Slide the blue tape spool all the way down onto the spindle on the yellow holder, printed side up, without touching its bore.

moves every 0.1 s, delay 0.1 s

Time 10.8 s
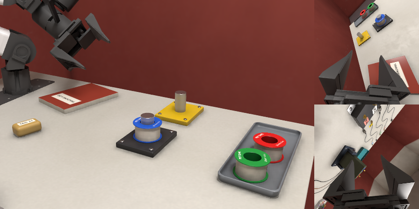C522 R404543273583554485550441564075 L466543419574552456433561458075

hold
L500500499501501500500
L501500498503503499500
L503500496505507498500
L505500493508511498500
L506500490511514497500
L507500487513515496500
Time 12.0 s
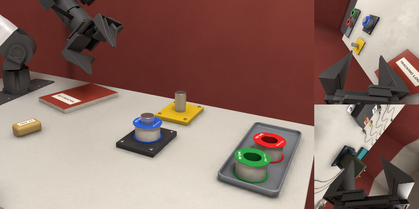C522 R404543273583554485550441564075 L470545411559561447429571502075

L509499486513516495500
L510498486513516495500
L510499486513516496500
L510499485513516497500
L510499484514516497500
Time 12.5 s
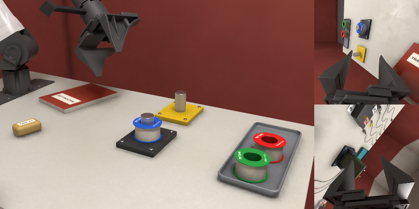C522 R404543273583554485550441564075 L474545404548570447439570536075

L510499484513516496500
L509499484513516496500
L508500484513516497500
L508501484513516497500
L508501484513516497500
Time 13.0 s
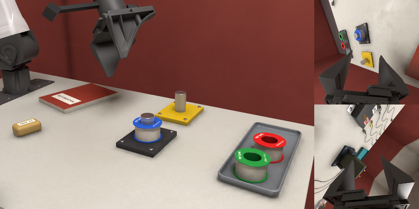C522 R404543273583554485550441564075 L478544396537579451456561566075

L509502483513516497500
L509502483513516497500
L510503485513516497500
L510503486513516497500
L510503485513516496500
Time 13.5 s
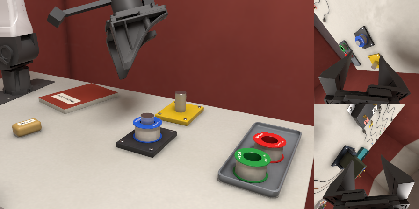C522 R404543273583554485550441564075 L483545388529587461480546587075

L510503485513516497500
L510504486513516497500
L510505487513516497500
L509506487513517497500
L509507486513517497500
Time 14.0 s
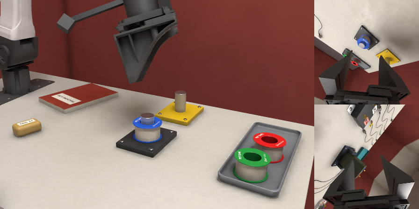C522 R404543273583554485550441564075 L488546382525593473507526596075

L508508487513516497500
L507509489512515497500
L506509491510513498500
L505508494508510498500
L504507495506506499500
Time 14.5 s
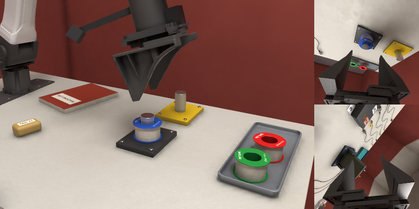C522 R404543273583554485550441564075 L492550376523596486533506594075

L502505497504504499500
L501503498
hold
hold
L500507500
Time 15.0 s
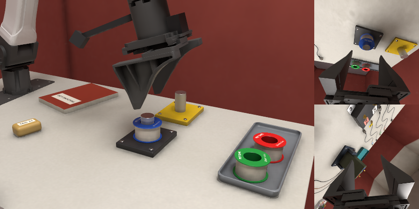C522 R404543273583554485550441564075 L493551375524597489539500592075

L500514500
L499522499
L500526498501501500493
L500526498
L500523499501500500495
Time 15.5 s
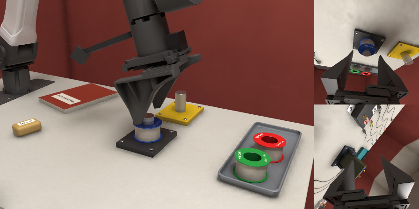C522 R404543273583554485550441564075 L493559374524596489540500592068

L500519500
L501516500
L501511500
hold
hold
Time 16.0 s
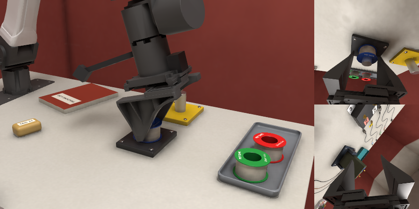C522 R404543273583554485550441564075 L494566374524596489539500592066

L499503501501500500491
hold
hold
hold
L500503500500500500488
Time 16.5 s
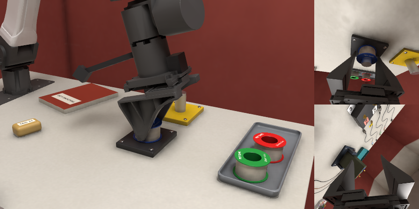C522 R404543273583554485550441564075 L494566374524597490539500592057

hold
L499503500501500500493
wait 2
L500497501500500500504
L499491502
L499483502
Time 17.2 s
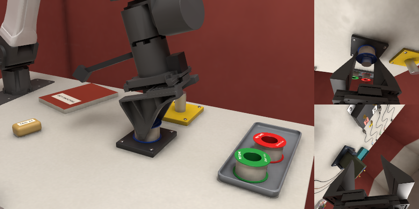C522 R404543273583554485550441564075 L494566374524597490539500592048

L500474502
L500469502
L500469502500500500500
L502474505500499500500
L505478510500497500500
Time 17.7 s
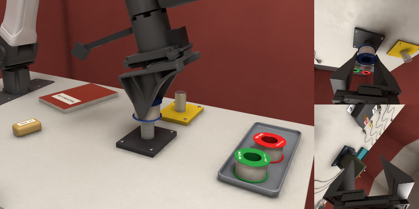C522 R404543273583554485550441564075 L494555374524597490539500592048

L512484521500493500500
L520490532499490499500
L525494540499487499500
L526496543499486499500
L523496540499487500500
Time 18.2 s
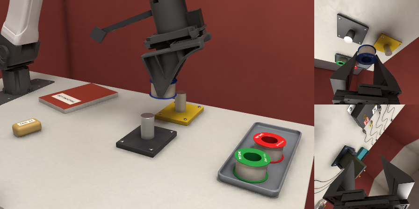C522 R404543273583554485550441564075 L502551389525597494524500597048

L519495536499489500500
L515498527500492499500
L510503517500495499500
L506508510
L503510505
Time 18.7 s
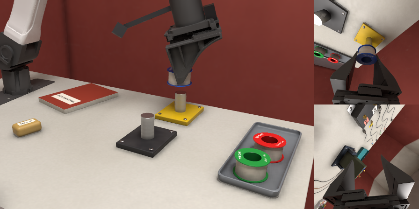C522 R404543273583554485550441564075 L509551403526597498509500600048

L501508502
hold
hold
hold
L500504500
L500506501500499501500
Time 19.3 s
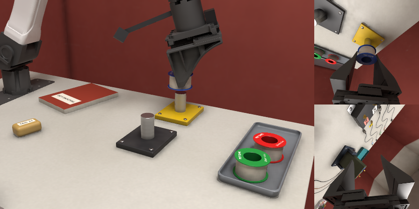C522 R404543273583554485550441564075 L509553403526596498509500600048

L501507502
L501507500
L501507499499500500500
L500508500
L500510500
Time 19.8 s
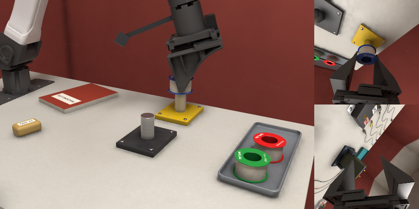C522 R404543273583554485550441564075 L510555404526597498508500600048

L501510500
L500509500
L499508500
hold
hold
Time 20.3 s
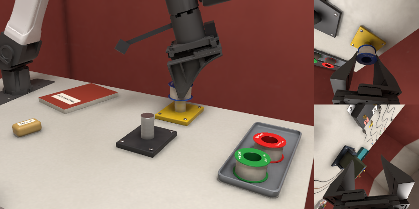C522 R404543273583554485550441564075 L510559404526597498508500600048

hold
L501507500
L501512501
L501515500
L500516500
L501514500
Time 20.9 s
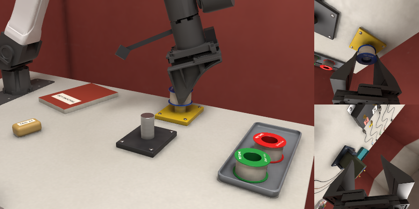C522 R404543273583554485550441564075 L510562404526597498508500600048

L500511500
L501510499
L501510500
hold
hold
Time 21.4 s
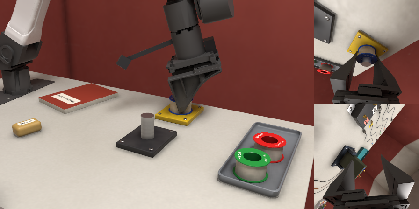C522 R404543273583554485550441564075 L510566404526596498508500600048

L500505500500500501510
L500503500500500501521
hold
L501502500
L500497500
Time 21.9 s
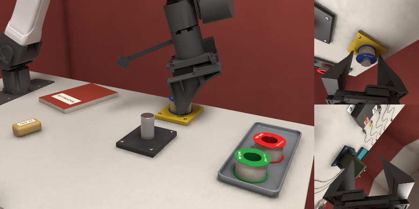C522 R404543273583554485550441564075 L510566404526597498508500600069

L499491501500500500505
L498483501
L497473502
L494464503
L491462505
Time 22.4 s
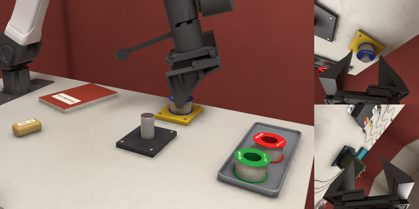C522 R404543273583554485550441564075 L509561404525597499508499600074

L489465504499500499500
L489470504
L491477504
L493484503
hold
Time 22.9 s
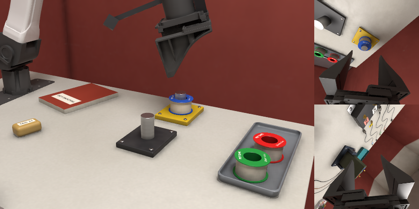C522 R404543273583554485550441564075 L504547406526597498508500600074

L499494501
hold
hold
L500496500
hold
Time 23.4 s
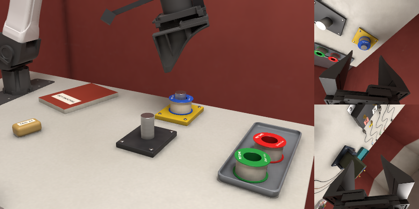C522 R404543273583554485550441564075 L503545406525597498508500600074

hold
hold
hold
hold
hold
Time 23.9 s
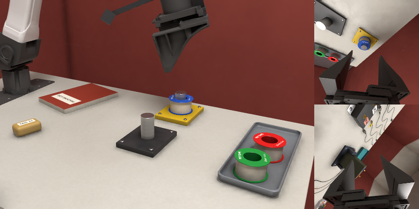C522 R404543273583554485550441564075 L503545406525597498508500600074

done
